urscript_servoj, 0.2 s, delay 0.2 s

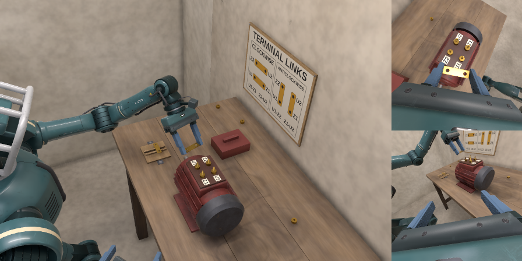R joints -38 49 69 138 -55 69 -39, 297 -290 229, 57 75 -34, 81 -58 7, 110. L joints 78 11 -39 71 -105 96 -24, 577 8 238, 16 -58 -80, -96 -28 1, 59. Torso joints 259. Base. Camera 225 -825 1074, 31 70 -65, 92 -40 0
servoj([-0.6669, 0.8603, 1.1978, 2.4142, -0.9628, 1.2032, -0.6790]) # right
rq_move(0) # right
servoj([1.3604, 0.1936, -0.6789, 1.2388, -1.8351, 1.6815, -0.4144]) # left
rq_move(119) # left
set_torso([0.259])
set_base([0.000, 0.000, 0.0000])

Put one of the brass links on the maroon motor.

servoj([-0.6665, 0.8604, 1.1978, 2.4139, -0.9619, 1.2033, -0.6791]) # right
servoj([1.5065, -0.0246, -0.7251, 0.7824, -1.7700, 1.6510, -0.7997]) # left
rq_move(142) # left
set_base([0.000, 0.000, 0.0001])
